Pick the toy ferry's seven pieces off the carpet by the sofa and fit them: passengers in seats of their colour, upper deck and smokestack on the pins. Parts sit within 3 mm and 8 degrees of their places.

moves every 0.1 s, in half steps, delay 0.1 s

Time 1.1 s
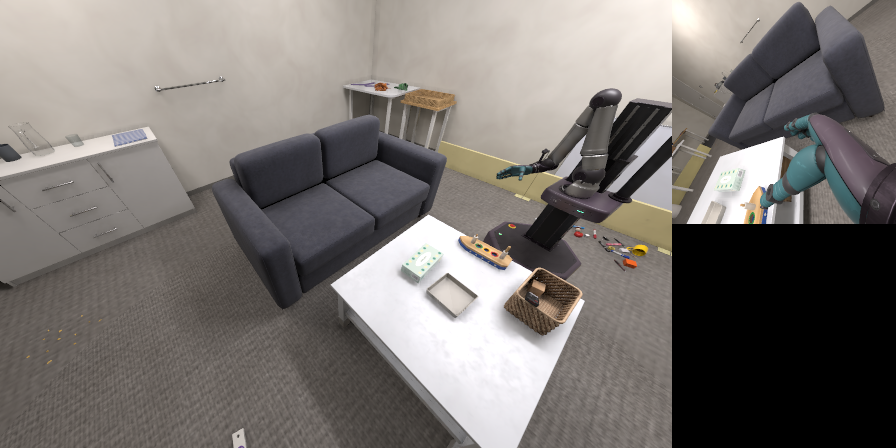C542 R757682546423526441444518581096t515488623i521606624m504606625r487607622l472604602e818580543

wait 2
Ri501500500r500489501l500498501
Ri502500500m501500500r500458494l502476507
Ri502500500m502500500r502437467l506446496
Rm502500500r503449447l507439468
Rr502476456l505461455
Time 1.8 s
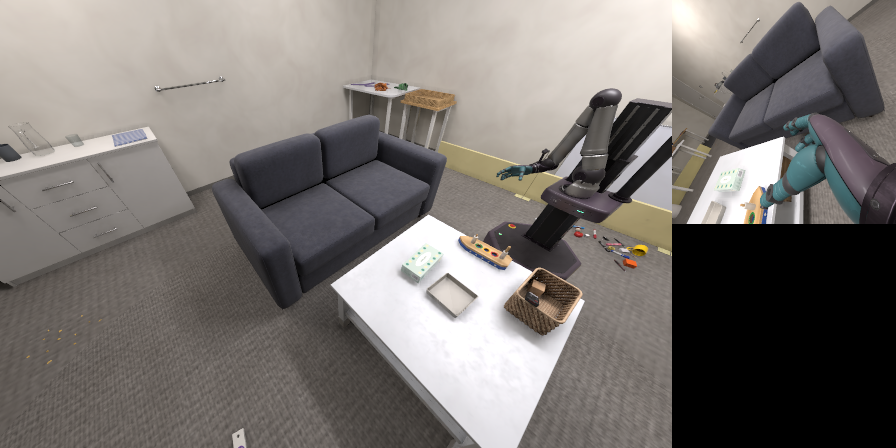C542 R757682546423526441444518581096t515488623i523605624m505606625r488563614l474577609e818580543

Rl501489465
Rr500500496l500501484
Rt500501500i501499500m500499500r500501496
R492498492506494498500t500512501i501485501m500488500r500501496l501500497
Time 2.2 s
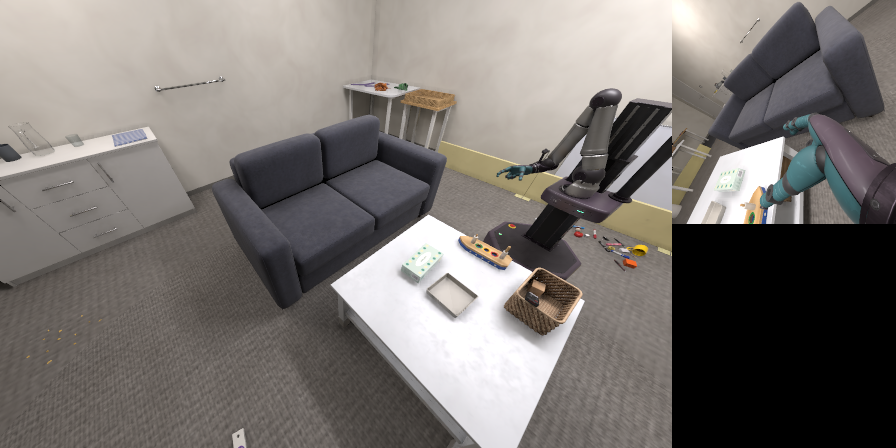C542 R757682546423526441444518581096t515488623i523606624m506606625r490539570l478539563e818580543

R480496480514484496500i500485501e483490470
R469492465524476493500t500514501i500487500m500488500e473486447
R461490455530470493500t500512500i500488500m500488500l500500499e473482435
R459490449534466493500t500513500i500488500m500488500
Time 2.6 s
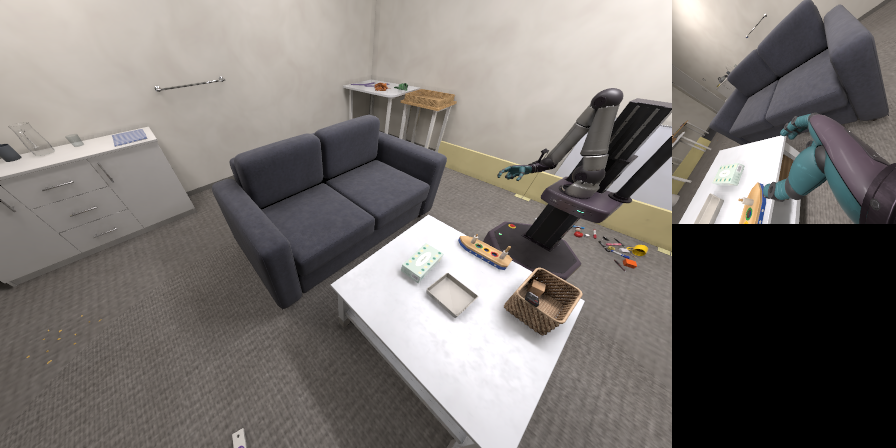C542 R755682543428531438439514578077t515500624i524590625m506594625r490540566l479539560e816579539

R459490445534464493500t500513500i500488500m500488500
R459490443536464495500t500511500i500495500m500489500
R461490441536464495500t500503500i500496500m500495500
R463490439536464497500t500502500m500495500
